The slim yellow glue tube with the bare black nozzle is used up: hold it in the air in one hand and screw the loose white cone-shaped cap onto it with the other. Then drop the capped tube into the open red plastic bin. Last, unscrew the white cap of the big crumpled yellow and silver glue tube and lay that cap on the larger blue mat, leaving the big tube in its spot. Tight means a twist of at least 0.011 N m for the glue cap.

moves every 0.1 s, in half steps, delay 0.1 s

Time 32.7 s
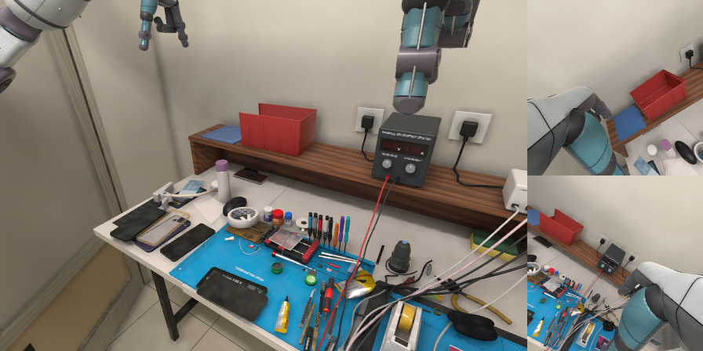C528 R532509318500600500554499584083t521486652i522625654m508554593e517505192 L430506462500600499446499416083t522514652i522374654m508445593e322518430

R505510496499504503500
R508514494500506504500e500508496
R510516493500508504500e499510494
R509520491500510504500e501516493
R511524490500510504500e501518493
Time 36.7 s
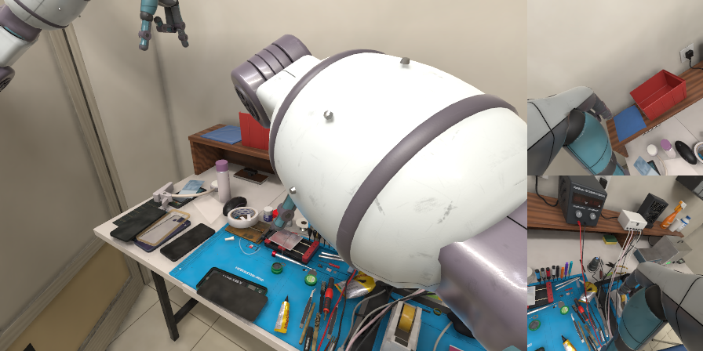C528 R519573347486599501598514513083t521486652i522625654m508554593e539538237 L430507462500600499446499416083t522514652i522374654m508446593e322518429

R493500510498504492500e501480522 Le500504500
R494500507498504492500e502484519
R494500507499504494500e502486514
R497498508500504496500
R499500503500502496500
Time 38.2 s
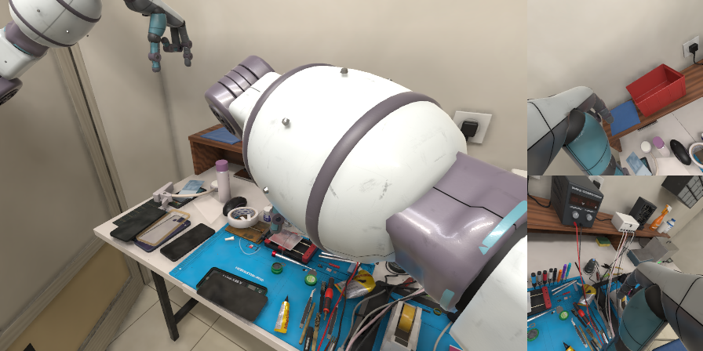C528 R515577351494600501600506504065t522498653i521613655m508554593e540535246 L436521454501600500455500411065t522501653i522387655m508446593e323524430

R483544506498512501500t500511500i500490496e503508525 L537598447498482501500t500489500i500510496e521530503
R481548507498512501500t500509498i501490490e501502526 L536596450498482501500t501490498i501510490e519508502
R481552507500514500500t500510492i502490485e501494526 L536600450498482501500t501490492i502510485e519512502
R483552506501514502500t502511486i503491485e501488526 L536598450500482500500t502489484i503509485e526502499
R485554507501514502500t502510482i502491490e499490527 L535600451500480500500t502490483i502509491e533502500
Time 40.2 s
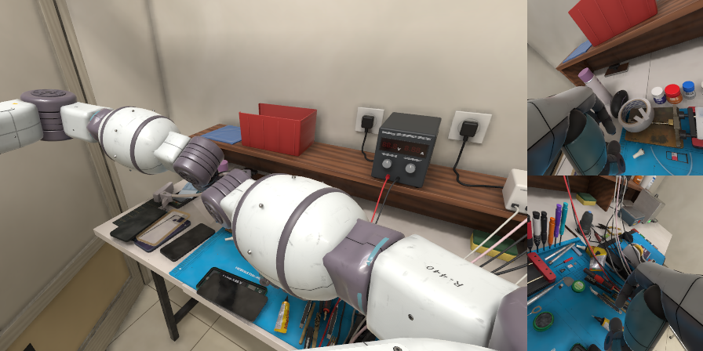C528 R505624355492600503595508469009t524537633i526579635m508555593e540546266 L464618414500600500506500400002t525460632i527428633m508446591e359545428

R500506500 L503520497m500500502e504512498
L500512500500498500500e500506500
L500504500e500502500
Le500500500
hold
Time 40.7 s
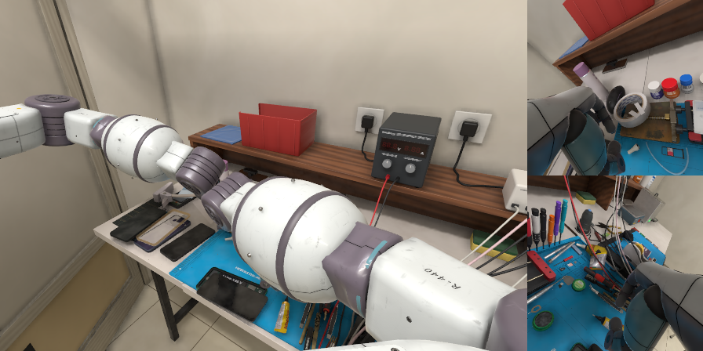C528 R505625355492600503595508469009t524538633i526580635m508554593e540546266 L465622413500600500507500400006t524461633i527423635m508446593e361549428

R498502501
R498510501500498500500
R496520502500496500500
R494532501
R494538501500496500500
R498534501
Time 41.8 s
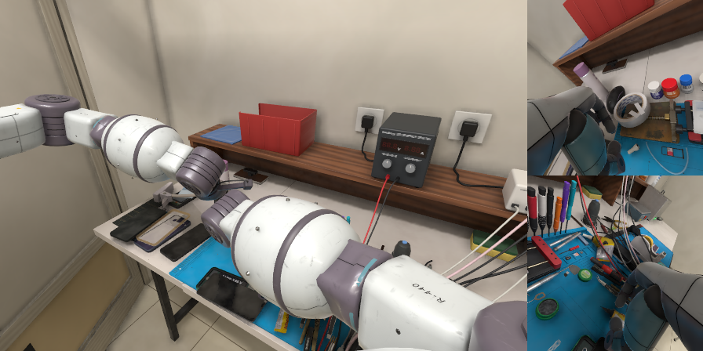C528 R504634355492600503596508472009t524538633i526580635m508554593e539551268 L465622413500600500507500400006t524461633i527423635m508446593e361549428

R500502500
R500506500
R500510500
R499512498
R499512498
R500510500
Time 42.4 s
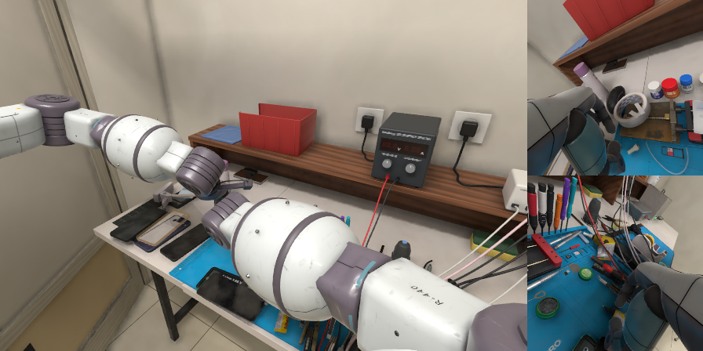C528 R504636355492600503596508472009t524538633i526580635m508554593e539552268 L465622413500600500507500400006t524461633i527423635m508446593e361549428

R500510500500502500500
R500510500
R500508500
hold
R500500500
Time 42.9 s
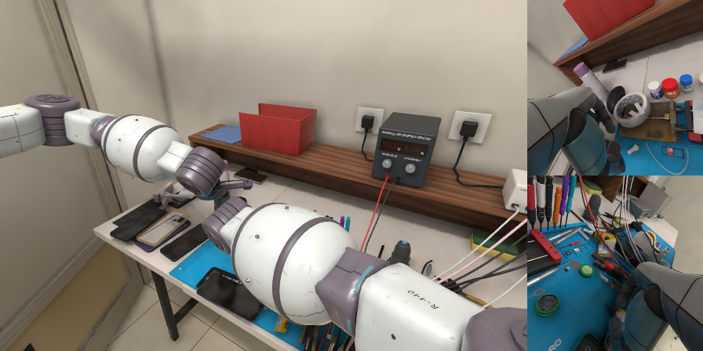C528 R504638355492600503595508471009t524538633i526579635m508554593e539553268 L465622413500600500507500400006t524461633i527423635m508446593e361549428

Ri500500501
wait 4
Rt500501500i500498500
Rt500505500i501495500
hold
Ri501495500
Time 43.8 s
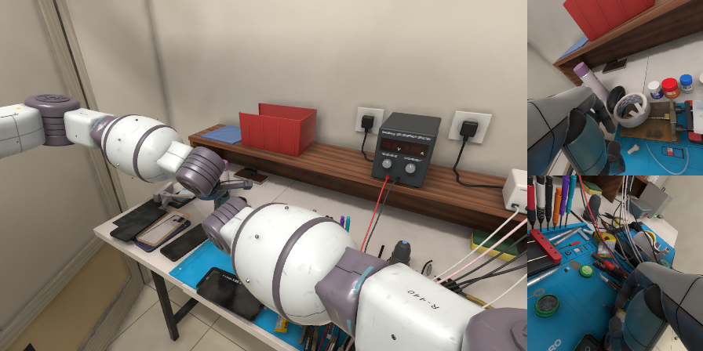C528 R504638355492600503595508471007t524539633i526578636m508554593e539553268 L465622413500600500507500400006t524461633i527423635m508446593e361549428

Rt500498500i500499500
Rt500500499i500498499m500500498
Rm500499496
R500502500t500503499i500497499
Rm500500496
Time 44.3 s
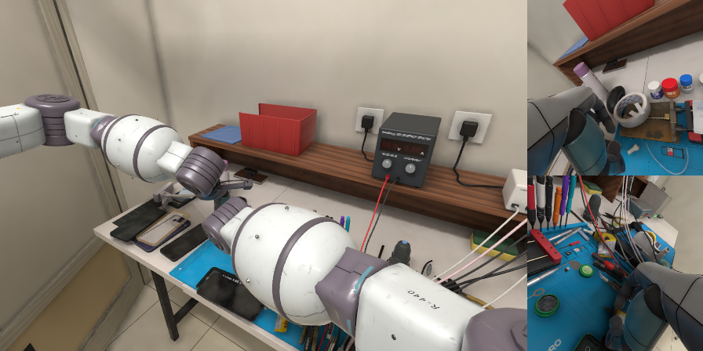C528 R504638355492600503595508471004t524540633i527575635m508554591e539553268 L465622413500600500507500400006t524461633i527423635m508446593e361549428

R500502500m500500496
Rm500500496
Rm500500496
Rm500501497
Ri500497499
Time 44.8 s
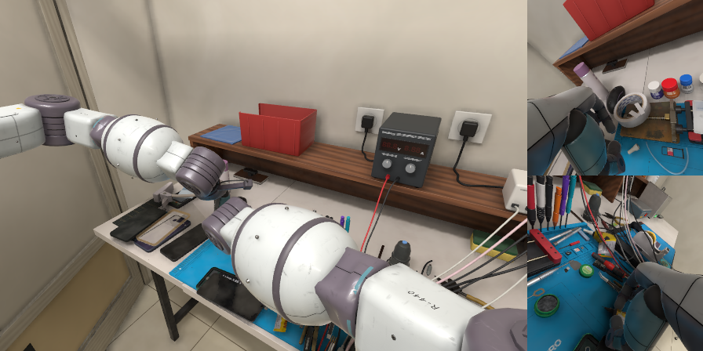C528 R504638355492600503595508471002t524541633i527574635m508554585e539553268 L465622413500600500507500400006t524461633i527423635m508446593e361549428

hold
hold
R500498500
R500492500
R500484500
R501478502
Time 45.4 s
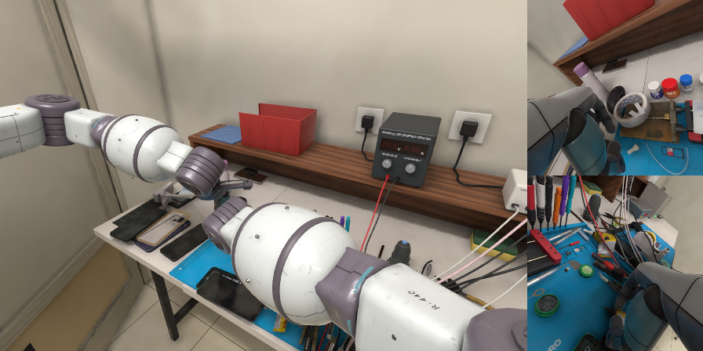C528 R504638355492600503595509471003t524541633i527574635m508555583e539553268 L465622413500600500507500400006t524461633i527423635m508446593e361549428

R505472502 L502504499
R512468503 L504510498
R524464504 L505522497
R532460507 L510532498500498500500
R535456508e504470485 L512540497
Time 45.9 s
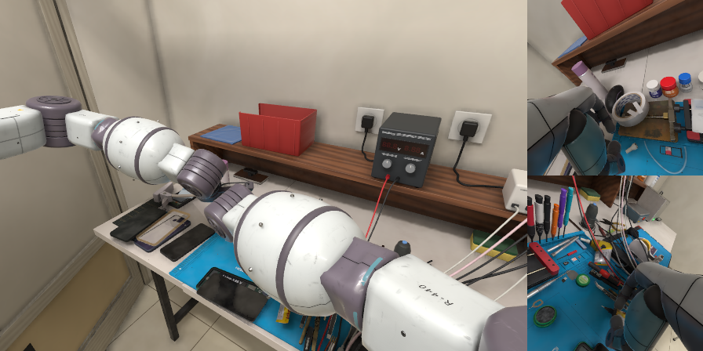C528 R506630355492600503595509471003t524541633i527574635m508555583e540550266 L466624413500600500507500400006t524461633i527423635m508446593e362550428

R534454511 L512544492
R533454509498500501500 L508540494e521514493
R535458508498500501500 L505532497
R528466504 L503522501502498499500
R519478502 L500516500
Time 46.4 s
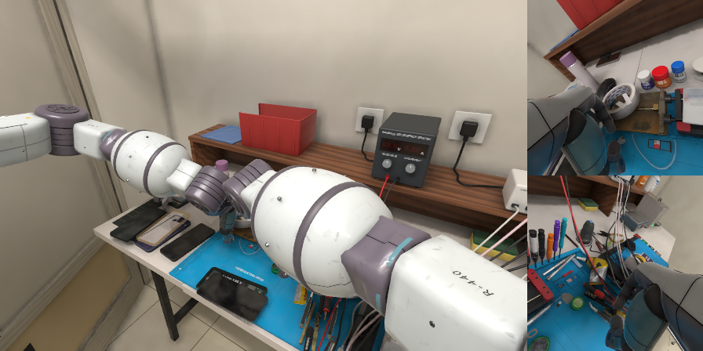C528 R515619357491600503595509471003t524541633i527574635m508555583e540544262 L468634412500600500508500400006t524461633i527423635m508446593e365555426

R508488503 L500508500
hold
hold
hold
L500502500
R500500500 L500506500
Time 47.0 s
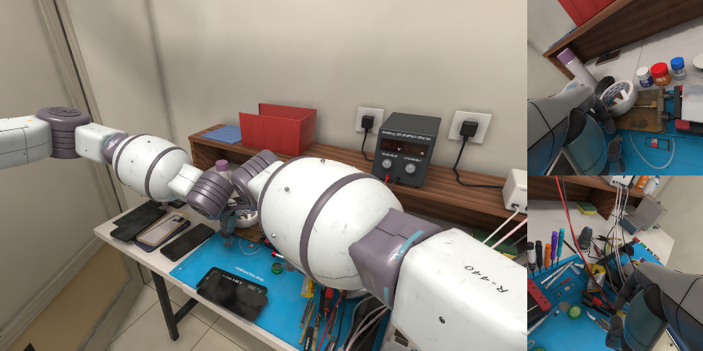C528 R518616358491600502595509471003t524541633i527574635m508555583e540543261 L468636412500600500509500400006t524461633i527423635m508446593e365557426

L500510500
L500510500
L500510500
L500510500
L500500500
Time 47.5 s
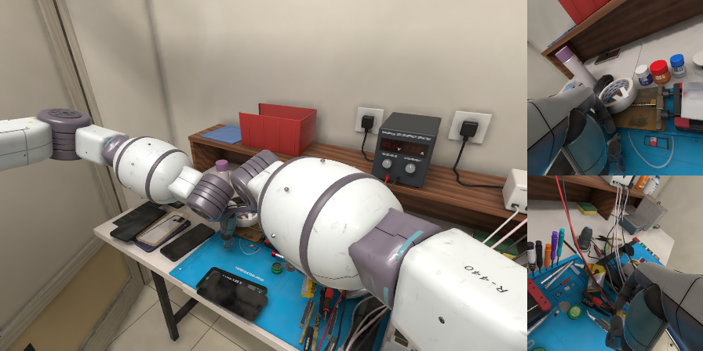C528 R518616358491600502595509471003t524541633i527574635m508555583e540543261 L468637412500600500509500400006t524461633i527423634m508446593e365558426

Li499500502
hold
L500500500
hold
hold
L500502496i500499500
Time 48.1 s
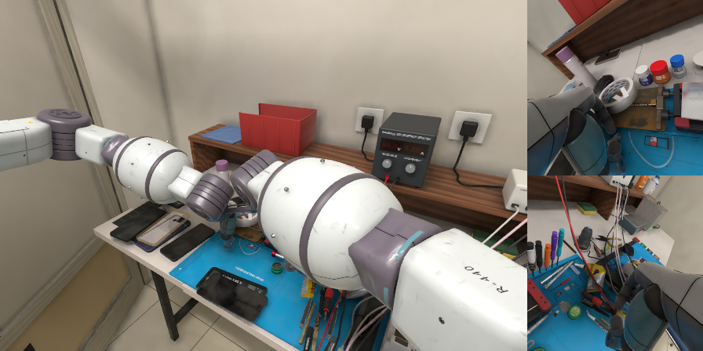C528 R517616358491600502595509471003t524541633i527574635m508555583e540543261 L468637412500600500509500400006t524461633i526424636m508446593e365558426

L500500491
L500500487500502500500i500499499
L502500486
L502500486
L502500486i500501500
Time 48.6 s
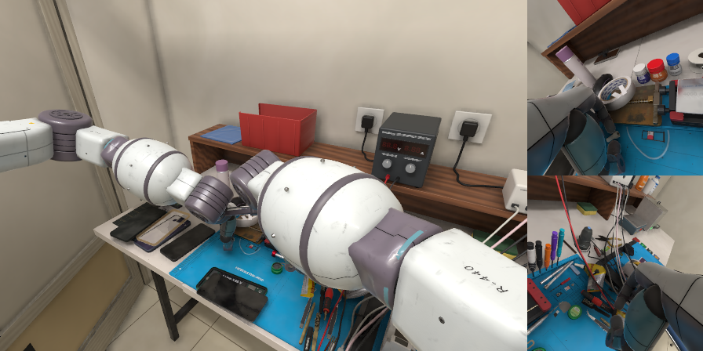C528 R518616358491600502595509471003t524541633i527574635m508555583e540543261 L468637409500600500508500400006t524461633i526423635m508446593e366558425

L500500487
L500500487
hold
hold
hold
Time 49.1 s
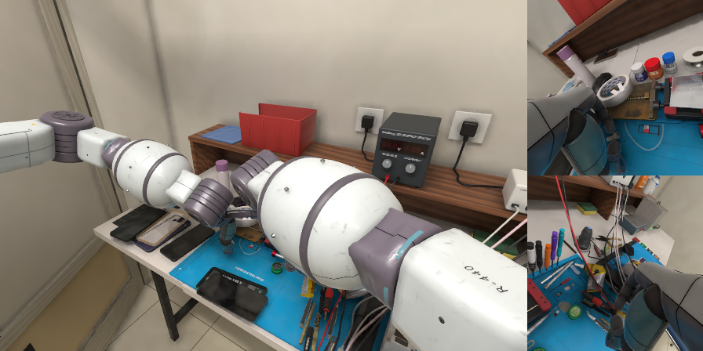C528 R518616358491600502595509471003t524541633i527574635m508555583e540543261 L468637406500600500508500400006t524461633i526423635m508446593e367559425

L501500502500506500500
L501500502500514500500
L500500504500520500500e485484507
L500500504500522500500
L500498504500522500500
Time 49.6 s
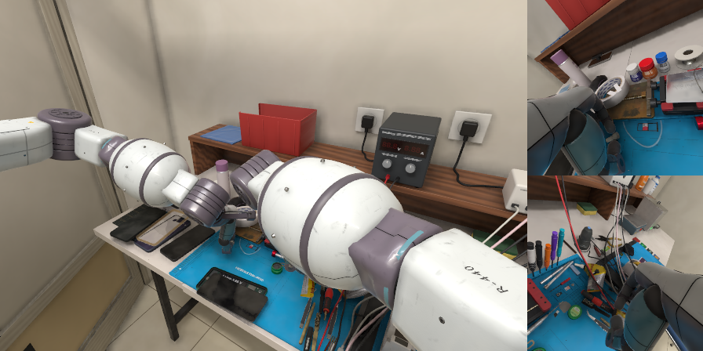C528 R518616358491600502595509471003t524541633i527574635m508555583e540543261 L469637407500600500497500400006t524461633i526423635m508446593e365558426

L499500503498518501500
hold
L500500500500504500500
hold
hold
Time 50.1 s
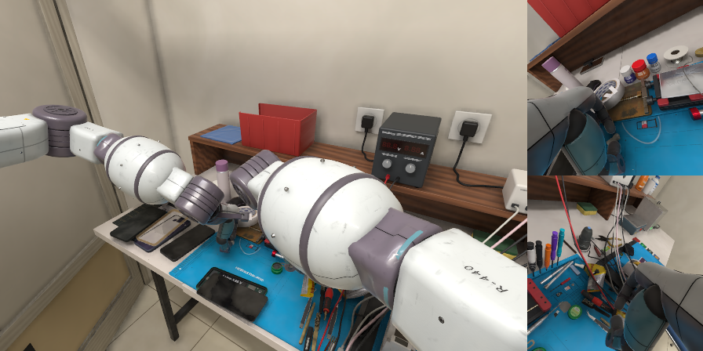C528 R518616358491600502595509471003t524541633i527574635m508555583e540543261 L469637407499600500487500401006t524461633i526423635m508446593e362556427

L501502502
L501504502
L500506500
L500508500499498498500
L500510500
L500500500500500500500
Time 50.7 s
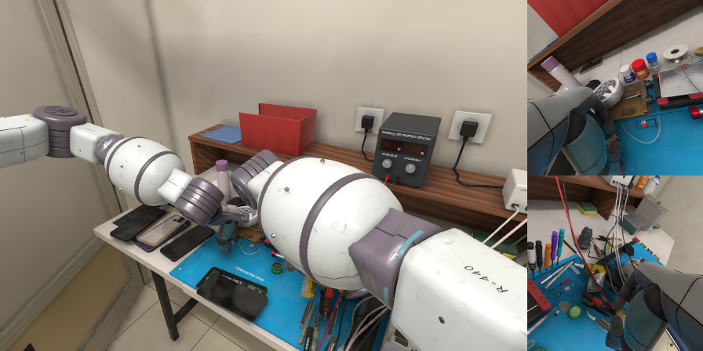C528 R518616358491600502595509471003t524541633i527574635m508555583e540543261 L469638408500600500487500401006t524461633i526424635m508446593e362556427

hold
hold
hold
hold
hold
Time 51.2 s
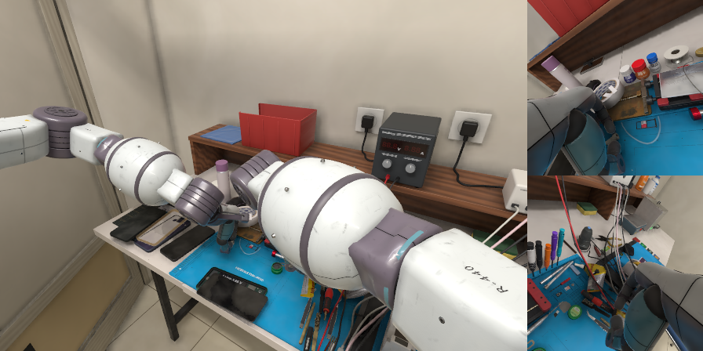C528 R518616358491600502595509471003t524541633i527574635m508555583e540543261 L469638408500600500487500401006t524461633i526424635m508446593e362556427

Lt500498500i500502500
Lt500495500i501505500
hold
Lt500496500i501505500
Lt500497500i500505500
Lt500497500
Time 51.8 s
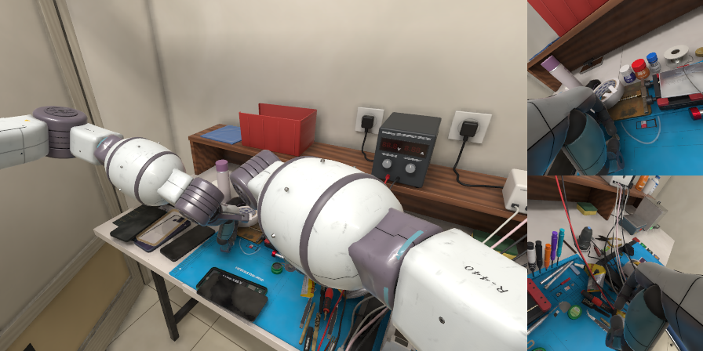C528 R518616358491600502595509471003t524541633i527574635m508555583e540543261 L469638408500600500487500401000t524456633i527429635m508446593e362557427

Lt500501499i500501499
L498502501t500498498i500502498m500500497
Lm500501496
L500502500t500496499i500503499
L500502500m500500496
